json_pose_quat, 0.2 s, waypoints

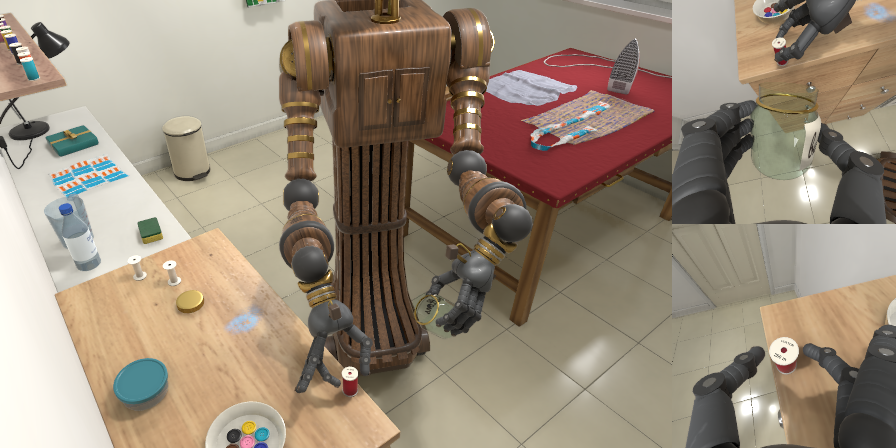R 803 -250 50, 78 20 -59, 24 -97 0, 44, tips 0 -32 145, 23 100 132, 0 30 146, -23 100 132. L 735 -48 109, 28 -68 -68, -96 -19 -20, 67, tips 0 43 145, 23 -39 147, 0 -41 147, -23 -41 147. Camera 1425 -358 895, -79 12 -60, 17 99 -3
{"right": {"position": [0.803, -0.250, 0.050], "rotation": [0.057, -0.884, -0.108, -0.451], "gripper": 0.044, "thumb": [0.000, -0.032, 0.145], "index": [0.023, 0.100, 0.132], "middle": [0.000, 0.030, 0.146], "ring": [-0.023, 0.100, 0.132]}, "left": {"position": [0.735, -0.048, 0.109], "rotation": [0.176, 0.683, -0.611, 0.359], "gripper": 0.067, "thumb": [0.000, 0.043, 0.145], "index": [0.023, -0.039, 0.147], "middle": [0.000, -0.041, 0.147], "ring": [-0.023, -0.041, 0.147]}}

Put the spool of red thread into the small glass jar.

{"right": {"position": [0.803, -0.249, 0.050], "gripper": 0.032, "thumb": [0.000, -0.023, 0.145], "index": [0.023, 0.103, 0.129], "middle": [0.000, 0.021, 0.146], "ring": [-0.023, 0.103, 0.128]}, "left": {"gripper": 0.052, "thumb": [0.000, 0.010, 0.137], "index": [0.023, -0.017, 0.143], "middle": [0.000, -0.020, 0.144], "ring": [-0.023, -0.021, 0.144]}}
